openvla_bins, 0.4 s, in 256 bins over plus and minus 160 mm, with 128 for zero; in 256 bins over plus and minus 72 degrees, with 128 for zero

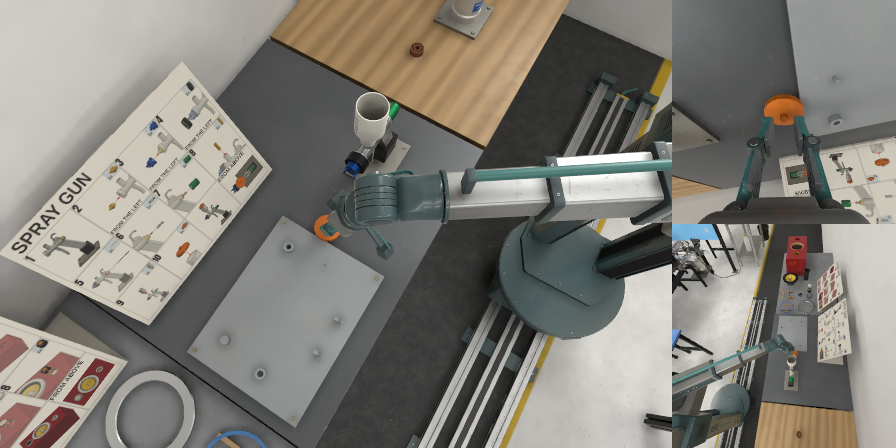R -7 -1 857, -31 16 94, -66 67 -33, 25. Base. Camera 856, 0 -32 -95

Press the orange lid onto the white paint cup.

125 129 137 128 128 128 67 128 128 128
